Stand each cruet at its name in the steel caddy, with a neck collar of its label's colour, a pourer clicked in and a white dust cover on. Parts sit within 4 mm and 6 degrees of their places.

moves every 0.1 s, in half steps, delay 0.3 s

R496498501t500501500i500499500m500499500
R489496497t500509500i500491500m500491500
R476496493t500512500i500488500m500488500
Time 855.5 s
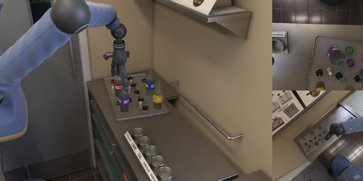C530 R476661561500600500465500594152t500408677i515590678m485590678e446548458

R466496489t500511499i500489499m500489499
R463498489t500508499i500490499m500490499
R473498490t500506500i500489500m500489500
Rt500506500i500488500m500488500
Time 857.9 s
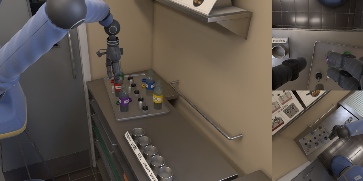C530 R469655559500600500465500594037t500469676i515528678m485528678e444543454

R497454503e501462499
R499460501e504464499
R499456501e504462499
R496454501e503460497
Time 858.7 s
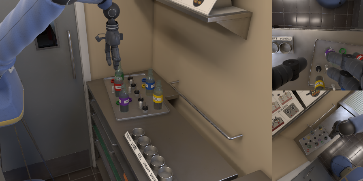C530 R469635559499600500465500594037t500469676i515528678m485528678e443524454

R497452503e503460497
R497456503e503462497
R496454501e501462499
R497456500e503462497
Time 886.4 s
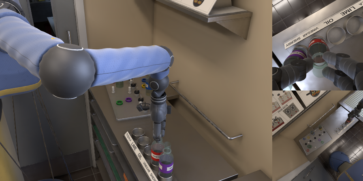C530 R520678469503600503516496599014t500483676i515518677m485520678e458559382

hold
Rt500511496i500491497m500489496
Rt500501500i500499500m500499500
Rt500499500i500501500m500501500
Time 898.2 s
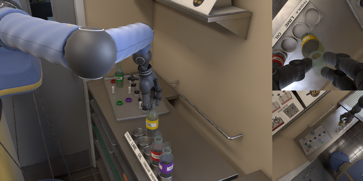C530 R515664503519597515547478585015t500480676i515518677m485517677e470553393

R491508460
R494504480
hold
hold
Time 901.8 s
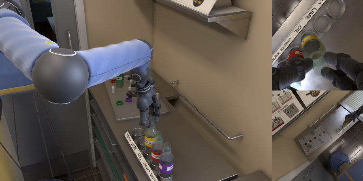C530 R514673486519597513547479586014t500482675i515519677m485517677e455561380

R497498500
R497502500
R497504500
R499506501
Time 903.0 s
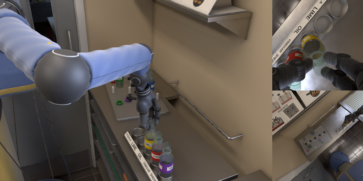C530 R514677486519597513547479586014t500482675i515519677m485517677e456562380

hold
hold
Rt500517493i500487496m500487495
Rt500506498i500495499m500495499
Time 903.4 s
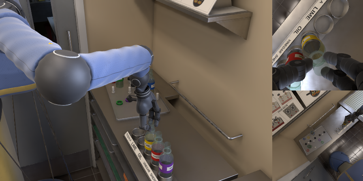C530 R513678486519597513547479586014t500482675i515519677m485517677e456562380

Rt500499500i500501500m500501500
Rt500498500i500502500m500502500
Rt500498500i500503500m500503500
Rt500497500i500504500m500504500
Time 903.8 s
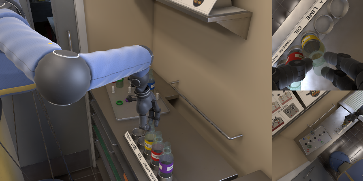C530 R513678486519597513547479586016t500480675i515520677m485518678e456562380

Rt500492500i500508500m500510500
Rt500492501m500509500
Ri500504501
Rm500502500
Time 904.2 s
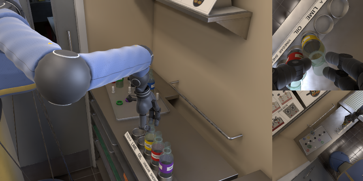C530 R513678486519597513547479586023t500477676i515523677m485522678e456562380

R497484503
R497462503
R493448518
R483448545499500501500e528478522
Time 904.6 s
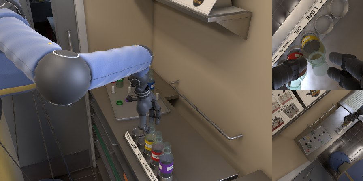C530 R513678486519597513547479586037t500470677i515529678m485529678e456562380

R479460578497500503500e561468549
R474480601496498504500e585468576
R471494609496498504500e590474586
R468496612497498503500e585478590
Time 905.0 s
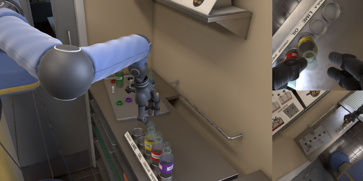C530 R511668492519597513547480586037t500470677i515529678m485529678e458559382

R465496609497498503500e584480600
R465496609499498504500e578482603
R468496609499498504500e573482609
R468498612499498504500e568486613
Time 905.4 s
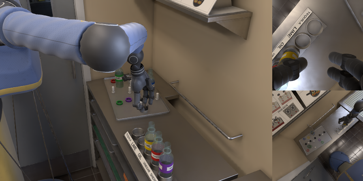C530 R506667514517598510546483587037t500470677i515529678m485529678e477552401

R468496612499498504500e561490617
R467496610499498504500e554492616
R467498610497498503500e550496620
R467498610497498503500e543494621
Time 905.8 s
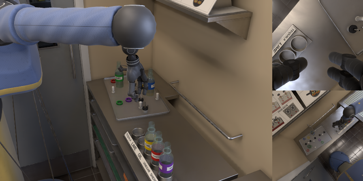C530 R499667537514599508546486588037t500470677i515529678m485529678e494548426

R467498610499500504500e535498621
R467496610499498504500e529500613
R468496609e522502614
R468496609500498503500e516502612
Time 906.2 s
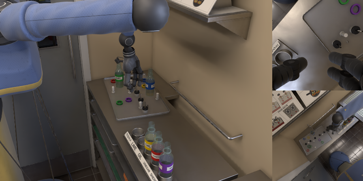C530 R493667560511599506545489589037t500470677i515529678m485529678e506545453

R468498612499498504500e512506613
R468496612499498504500e505506617
R467498610497498503500e502508612
R467496610e492484616
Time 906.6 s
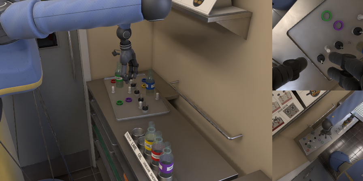C530 R487667583508600505545492589037t500470677i515529678m485529678e511544480

R467498610500498503500e482470620
R468496609499498504500e481478610
R468498609e481498602
R469496610500498503500e476510603
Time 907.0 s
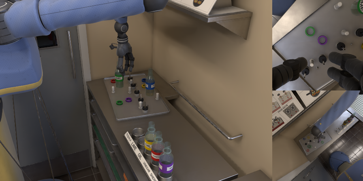C530 R480667606506600503544495590037t500470677i515529678m485529678e511544506

R468498609499498504500e474512601
R468498609
R469498605499498501500
R471498595500498503500
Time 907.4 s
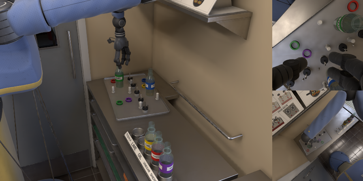C530 R474667629503600501543498590037t500470677i515529678m485529678e506541530

R475498579e469510571
R482498558
R487496538501500499500
R493498516
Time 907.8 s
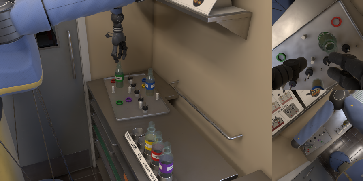C530 R468667650500600500542500591037t500470677i515529678m485529678e499544551

R496498504
hold
hold
hold
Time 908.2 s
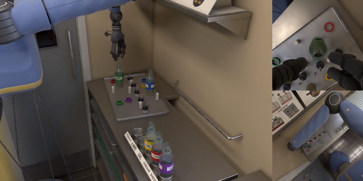C530 R466667657500600500542500591037t500470677i515529678m485529678e495544559

R497498500
hold
R496498499
hold
R497498500
hold
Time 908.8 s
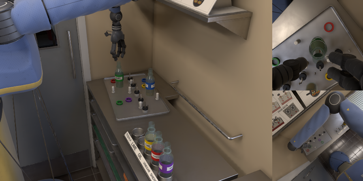C530 R466667656500600500542500591037t500470677i515529678m485529678e495544558

R497500500
R499512499
R500524497
R500534497
R499538499t500504500i500496500m500496500
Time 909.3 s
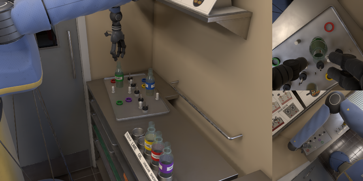C530 R466668656500600500542500591037t500470677i515529678m485529678e496544558

R496536501t500505500i500495500m500495500
R497530503t500505500i500495500
R499522501t500505500i500495500m500495500e497516508
R497518500t500505500i500495500m500495500e499508504
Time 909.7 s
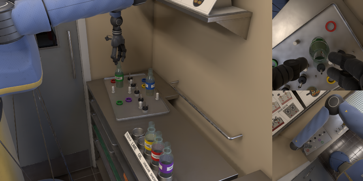C530 R467675656500600500542500591033t500472677i515527678m485527678e496549559

Rt500505500i500495500m500495500e499508504
Rt500505500i500495500m500495500
Rt500501500i500500499m500499500
Rt500509496i500493497m500494497
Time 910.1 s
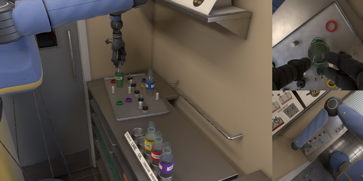C530 R467680656500600500542500591021t500478677i515521678m485521678e496552560

Rt500517492i500486495m500487495
R497498500t500524488i500480492m500481492
Rt500523489m500482493
Ri500482493
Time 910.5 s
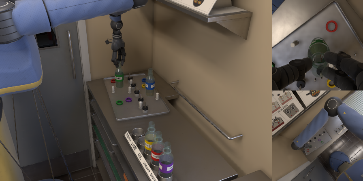C530 R467680656500600500542500591017t500481676i515520678m485520678e496552560

Rt500522490
hold
hold
R497494500
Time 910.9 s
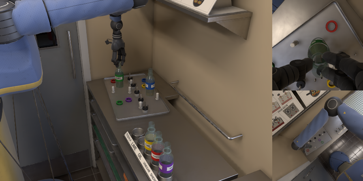C530 R467680656500600500542500591014t500482675i515518677m485519677e496552560

hold
hold
hold
R497474500
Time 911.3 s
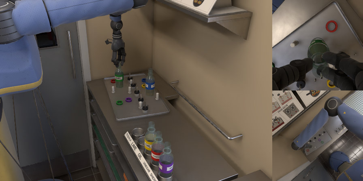C530 R467680656500600500542500591014t500482675i515518677m485519677e496552559

R499450493
R504432473
R511430449e518452448
R518434425e527452425
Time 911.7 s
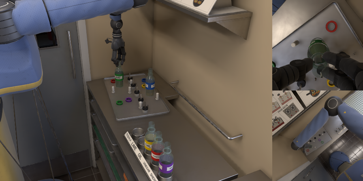C530 R467677656500600500542500591014t500482675i515518677m485519677e496551559

R521450405e531462409
R524466394e532476402
R526476394e531484398
R526482394e528488395
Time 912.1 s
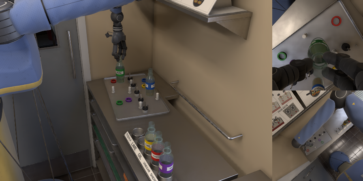C530 R470664644501600501542499591014t500482675i515518677m485519677e500542548

R525488392499500499500e524490394
R525490392e521494391
R524490394e516492390
R525490392e511492390
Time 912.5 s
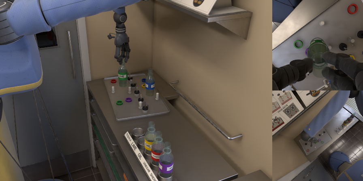C530 R475660621501600501542499591014t500482675i515518677m485519677e506537527

R525488392e507494385
R525490392e502498384
R525490392e497498384
R525490395e491494384
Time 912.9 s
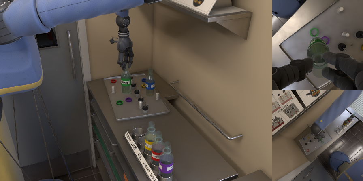C530 R481659598502600501542498591014t500482675i515518677m485519677e509535503

R524488397500500500500e485496378
R524490394e480498378
R524492391e475506377
R525496392499500499500e471512381
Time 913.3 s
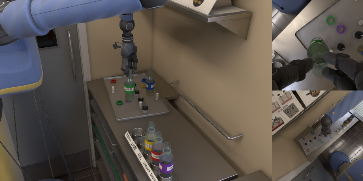C530 R487658576502600502542498591014t500482675i515518677m485519677e509534479

R525498392e465512381
R525504395e461516386
R525508395e457522387
R524512397e453524386
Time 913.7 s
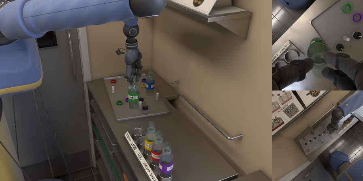C530 R493657553502600502541497591014t500482675i515518677m485519677e504534453

R524514397e449526390
R522522395e446532396
R522524401e446532404
R519526412499500499500e449530415
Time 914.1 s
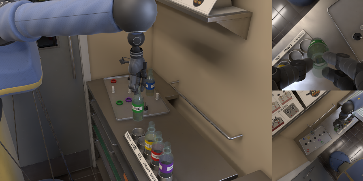C530 R499660530502600502541497591014t500482675i515518677m485519677e495538430

R517522426500500497500e453526431
R511516446
R508510463
R503504483
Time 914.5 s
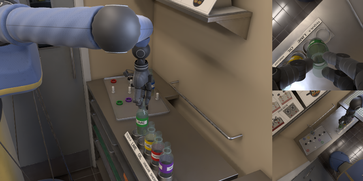C530 R504666510502600502541497591014t500482675i515518677m485519677e484544410

R499498496
hold
hold
hold
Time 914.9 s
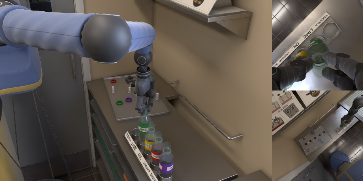C530 R506669503503600502541497591014t500482675i515518677m485519677e478547403

R496496501503500503500
R496500501
R497502500
R496504501
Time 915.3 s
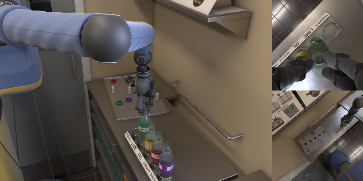C530 R506669503503600502541497591014t500482675i515518677m485519677e478547403

R496504501
R496506501
R497506500
R497506500
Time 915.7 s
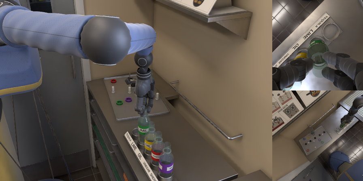C530 R506670503501600503541496591014t500482675i515518677m485519677e478548402

R499506501
R497508503
R496508501m500481493
R497496500
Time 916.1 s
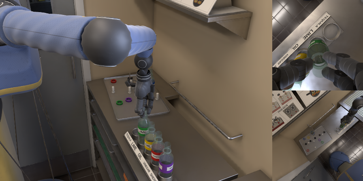C530 R506672503501600503541496591014t500482675i515518677m485519677e478549402

R497494500
hold
hold
hold
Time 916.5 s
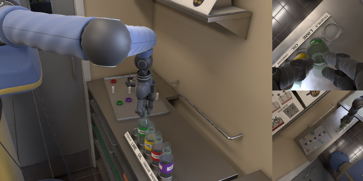C530 R506673503502600504541496591014t500482675i515518677m485519677e478550402

hold
hold
R496498501
R496500501
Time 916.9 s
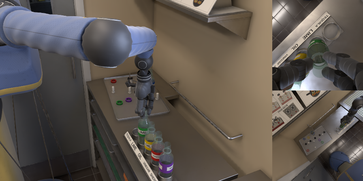C530 R506673503501600503541496591014t500482675i515518677m485519678e478550402

R496504501
R496506501
R496506501
R499506501
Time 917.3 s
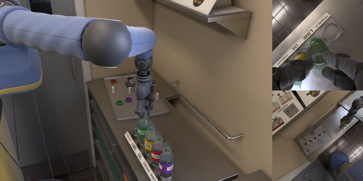C530 R506673503501600503541496591014t500482675i515518677m485519678e478550402

R499506501
R497508500
R496506501
R496504501
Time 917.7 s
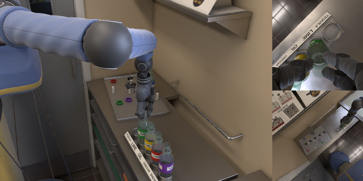C530 R506676503501600504541496591014t500482675i515518677m485519678e479551403

R496502501
R496502501
R496500501t500521491m500481492
R497500503
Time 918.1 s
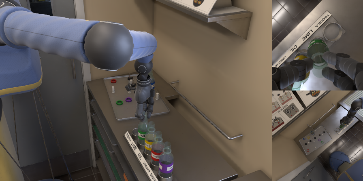C530 R506678503501600503541496591014t500482675i515518677m485519678e479552403

hold
hold
R497498500t500520491i500483493m500482492
Rt500510496i500492497m500491497
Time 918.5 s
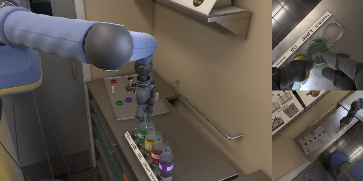C530 R506679503501600504541496591014t500482675i515518677m485519677e480553403

R497496500t500499500i500500501m500500501
Rt500498500i500502500m500502500
Rt500498500i500503500m500503500
Rt500497499i500503499m500503499
